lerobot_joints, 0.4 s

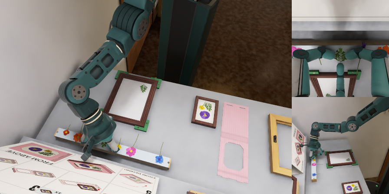R joints -2 37 49 39 -80 98, 579 83 27, -2 -1 -100, -18 -98 1, 28, tips 0 -23 135, 19 11 135, -20 11 136. Torso joints 779. Base. Camera 718 348 714, -45 -31 -84, -58 81 0
{"j1.pos": -1.8, "j2.pos": 37.2, "j3.pos": 48.7, "j4.pos": 39.1, "j5.pos": -80.3, "j6.pos": 97.6, "grip.pos": 19, "thumb_x.pos": 0.0, "thumb_y.pos": -22.8, "thumb_z.pos": 135.3, "index_x.pos": 18.9, "index_y.pos": 10.9, "index_z.pos": 135.4, "middle_x.pos": -19.6, "middle_y.pos": 11.3, "middle_z.pos": 136.0, "t1.pos": 778.6, "forward.pos": 0.0, "left.pos": 0.0, "turn_left.pos": 0.0}

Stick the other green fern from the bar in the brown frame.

{"j1.pos": -1.8, "j2.pos": 36.6, "j3.pos": 52.3, "j4.pos": 38.7, "j5.pos": -82.8, "j6.pos": 99.6, "grip.pos": 9, "thumb_x.pos": 0.0, "thumb_y.pos": -20.6, "thumb_z.pos": 134.5, "index_x.pos": 15.9, "index_y.pos": 8.9, "index_z.pos": 134.6, "middle_x.pos": -15.6, "middle_y.pos": 8.3, "middle_z.pos": 134.1, "t1.pos": 778.6, "forward.pos": 0.0, "left.pos": 0.0, "turn_left.pos": 0.0}
